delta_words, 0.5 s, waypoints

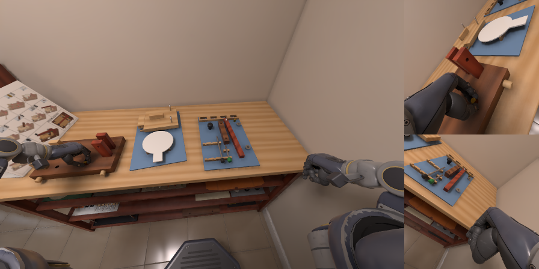R 365 441 224, 0 100 -1, -9 1 100, 0, tips 21 44 80, 17 48 124, 6 44 75, -10 40 66, -22 38 59. L -524 518 334, 0 100 1, -41 1 -91, 6, tips 14 -34 124, 24 -55 126, 6 -55 125, -10 -43 56, -22 -42 51. Base. Camera 573, 0 72 70, 100 0 0

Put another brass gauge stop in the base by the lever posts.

R right 0t500499500i500500500m500500499r500499501l500500500 L down 2 tipaway 0 open 9t500504500i500495500m500495500r500500500l500500500 B500500500
